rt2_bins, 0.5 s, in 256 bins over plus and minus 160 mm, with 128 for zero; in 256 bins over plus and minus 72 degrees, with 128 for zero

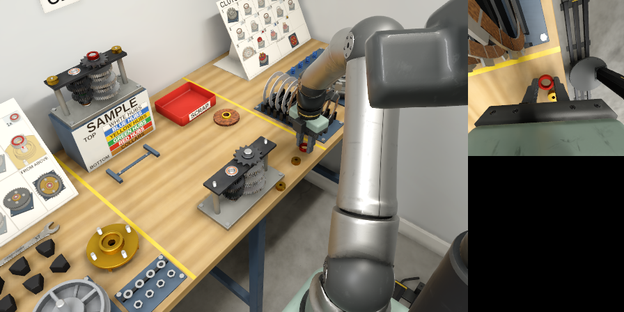R 391 -394 30, 0 0 -100, -99 17 0, 31. Base. Camera -32 361 816, 49 -52 -70, -75 -66 -3

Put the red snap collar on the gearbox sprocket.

0 137 176 201 128 128 128 209 128 128 128
